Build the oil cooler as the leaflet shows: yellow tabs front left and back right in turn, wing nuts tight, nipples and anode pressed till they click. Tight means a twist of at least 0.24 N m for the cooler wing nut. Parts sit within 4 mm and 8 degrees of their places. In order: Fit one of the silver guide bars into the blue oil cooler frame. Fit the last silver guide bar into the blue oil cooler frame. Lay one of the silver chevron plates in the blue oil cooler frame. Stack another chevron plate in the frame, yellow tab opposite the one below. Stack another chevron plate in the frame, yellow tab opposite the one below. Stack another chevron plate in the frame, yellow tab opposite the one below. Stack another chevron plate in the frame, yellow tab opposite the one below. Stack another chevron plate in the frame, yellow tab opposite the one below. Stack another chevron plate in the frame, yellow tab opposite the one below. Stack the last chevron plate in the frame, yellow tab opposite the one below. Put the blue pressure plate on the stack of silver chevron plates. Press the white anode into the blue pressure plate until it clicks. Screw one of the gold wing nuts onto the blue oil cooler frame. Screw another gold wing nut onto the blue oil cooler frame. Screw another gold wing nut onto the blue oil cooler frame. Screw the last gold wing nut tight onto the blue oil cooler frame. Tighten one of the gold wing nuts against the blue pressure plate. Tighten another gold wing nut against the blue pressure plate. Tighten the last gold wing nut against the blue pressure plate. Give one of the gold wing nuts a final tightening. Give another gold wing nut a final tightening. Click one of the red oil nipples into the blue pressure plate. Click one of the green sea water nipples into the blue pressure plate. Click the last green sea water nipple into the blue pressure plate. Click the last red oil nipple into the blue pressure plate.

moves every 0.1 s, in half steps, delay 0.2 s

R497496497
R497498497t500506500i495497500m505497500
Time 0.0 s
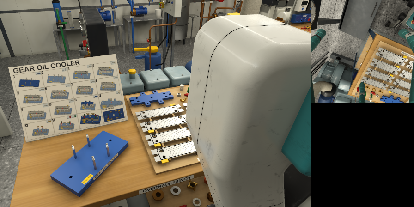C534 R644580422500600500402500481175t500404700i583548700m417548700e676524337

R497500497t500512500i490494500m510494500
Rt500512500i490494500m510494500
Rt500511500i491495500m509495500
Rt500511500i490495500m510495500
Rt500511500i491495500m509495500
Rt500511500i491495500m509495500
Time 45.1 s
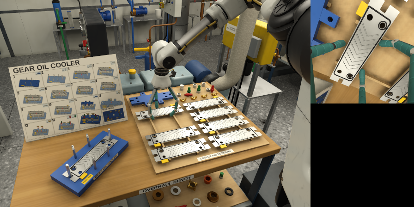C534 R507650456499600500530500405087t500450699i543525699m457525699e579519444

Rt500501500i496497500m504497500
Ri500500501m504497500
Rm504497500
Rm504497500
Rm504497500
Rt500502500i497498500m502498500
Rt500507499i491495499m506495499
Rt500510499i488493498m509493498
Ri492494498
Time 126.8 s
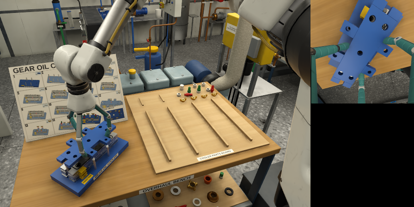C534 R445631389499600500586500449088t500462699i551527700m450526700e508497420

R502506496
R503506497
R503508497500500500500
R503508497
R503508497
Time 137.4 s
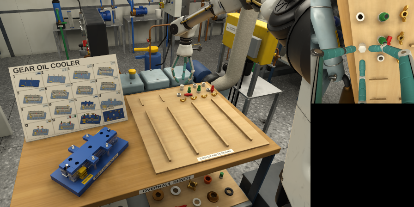C534 R538640515500600500474500403033t500477699i520512700m480512700e578520444

R502524496
hold
hold
hold
hold
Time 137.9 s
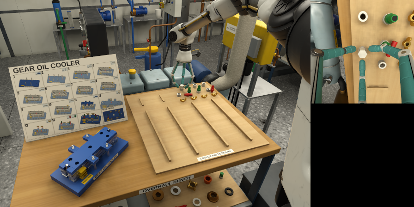C534 R538647516500600500480500402033t500477699i520512700m480512700e575525445

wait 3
Rt500505500i495497500m504497500
hold
Rt500505500i495497500m505497500
Rt500505500i495497500m505498500
Ri495497500m505498500
Rt500505500i495497500m505497500
Rt500501500i498499499m502499499
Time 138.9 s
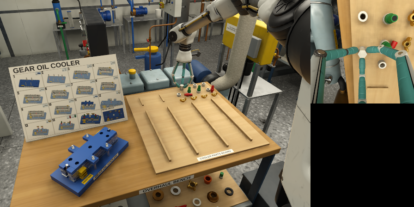C534 R538647516500600500480500402020t500484699i514508700m486508700e575525444

Rt500507497i490494496m509494496
Rt500513495i483490492m517490492
Rt500516494i479488491m521488491
R502484496i479488491
R502468496
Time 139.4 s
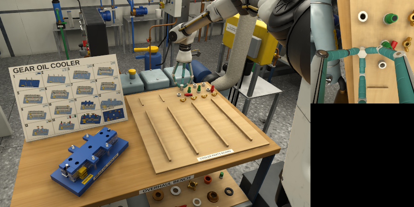C534 R538647516500600500480500402014t500487699i512507699m488507699e575525444

R499440493
R496416490500502500500
R483400472500504500500
R465396445498506501500
R443414417498506501500
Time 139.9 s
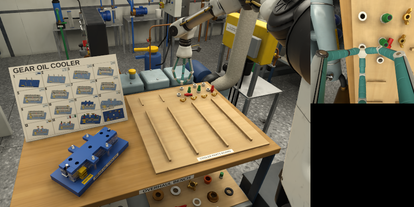C534 R537641515500600500480500402014t500487699i511507699m489507699e579519444

R426446395500508500500
R415478383500508500500
R410494377498508501500
R409498375498508501500
R410498374498508501500
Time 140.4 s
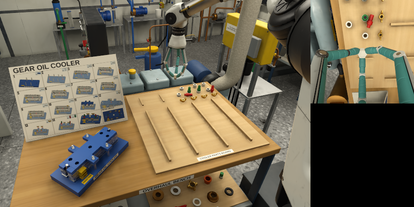C534 R526624500500600501475501403014t500487699i511507699m489507699e587508442

R410498374498510501500
R411498375498510501500
R411498375498510501500
R411498375498510501500
R410496374500510500500
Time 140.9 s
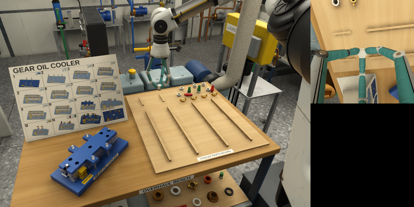C534 R504624470500600501467501405014t500487699i511507699m489507699e584510443

R411496375500510500500
R411498375498508501500
R411498375498508501500
R411498375498508501500
R409496375500510500500e406584487
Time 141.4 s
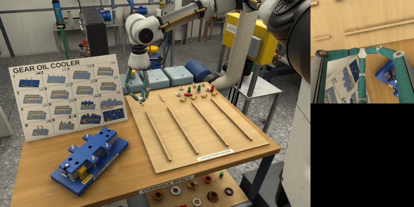C534 R484624443500600500460500408014t500487699i511507699m489507699e572524445

R410498377500510500500e399578479
R409496375500508500500e395572472
R413498377500508500500
R413496377
R419498384501506502500
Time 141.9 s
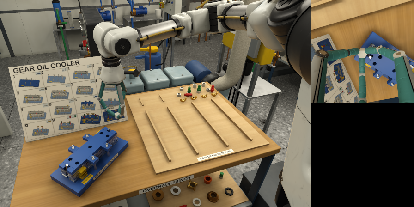C534 R463624415500600500454500411014t500487699i511507699m489507699e551543441

R429498398500506503500
R448508423
R472522456
R491526481
hold
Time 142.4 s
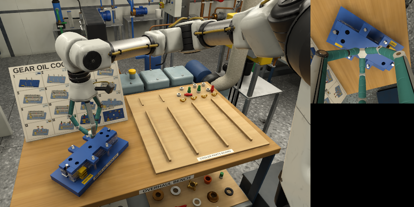C534 R446624393500600500450500413014t500487699i511507699m489507699e529555431

R502504499
hold
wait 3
R503498497
hold
R502498499502500499500
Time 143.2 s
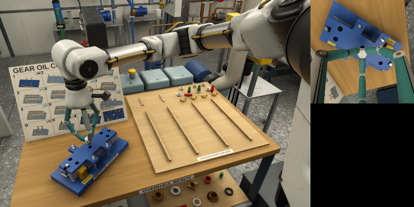C534 R444628389499600500450499413014t500487699i511507699m489507699e527557429

hold
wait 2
R503498497498500501500t500520492i472483486m528485487
R503502497t500522491i470482485m530484485
R503506497497500500500m530483485
R503508497497500500500i469482484
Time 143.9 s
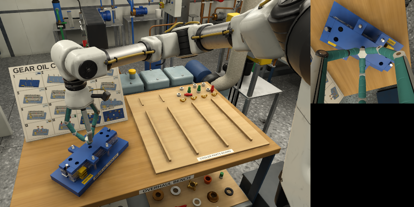C534 R444628390500600500450500413013t500487699i511507699m489507699e527557429

R503508497
R503508497
R503508497
R502508499
R500508497
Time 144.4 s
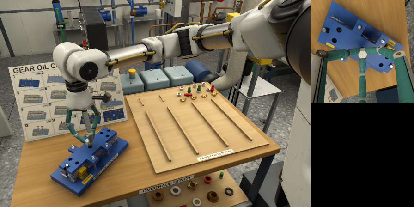C534 R444630389500600498450498413013t500488698i511507699m489507699e528558429

R502510499
R503510497
R502510499
R502506499
hold
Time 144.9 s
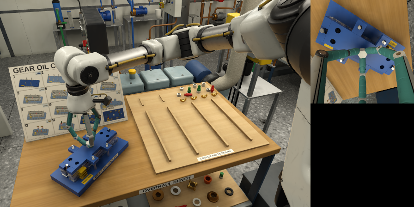C534 R444633389500600498450498413013t500488698i511507699m489507699e528559429

R503500497
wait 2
R502506499
R502512499
R503516497
R503520497
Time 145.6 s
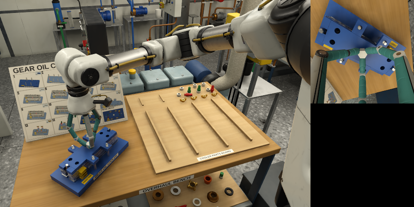C534 R444634389499600498450498413013t500488698i511507699m489507699e528559429

R503526497
R502528499
R502528499t500522492i470483486m529483486
R502526499
R503518497
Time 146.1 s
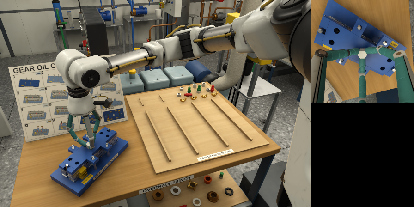C534 R444635389498600498450498414013t500487698i512506698m490507698e528560428

R503508497
R503500497
R503492497
R503492497
hold
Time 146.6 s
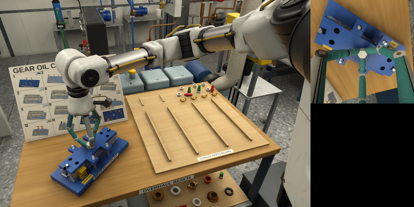C534 R444634389499600498450498414013t500487698i512506698m489507698e528560428

hold
hold
R503492497t500517494i477487490m522487490
R503490497t500506498i492495497m508495497
R503476500t500499500i501500500m499500500
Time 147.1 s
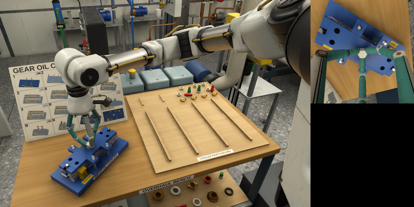C534 R444634389500600498450498413013t500487698i512506699m489507699e528559429

R508460506t500499500i501501500m499501500
R529458527500496500500t500499500i501501500m499501500
R556470552500490500500t500495500i504503500m496503500
R580486579500486500500t500492501i507504500m493504500
R595494595500482500500t500493501m493503500
